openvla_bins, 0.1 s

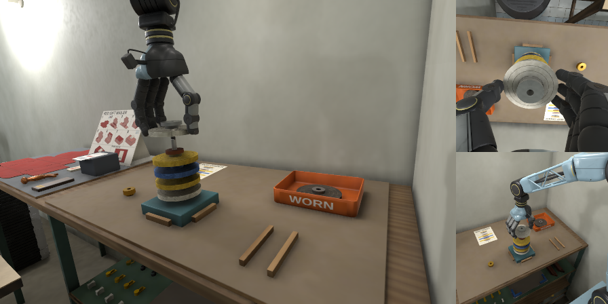R -137 -65 566, 7 97 22, -84 -6 55, 105, tips 0 -68 176, 30 54 178, 0 60 178, -30 54 178. Base. Camera 278, -7 -97 -22

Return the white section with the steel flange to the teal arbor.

128 133 129 128 128 128 151 128 128 128 128 128 128 128 128 128 128 128 128 128 128 128
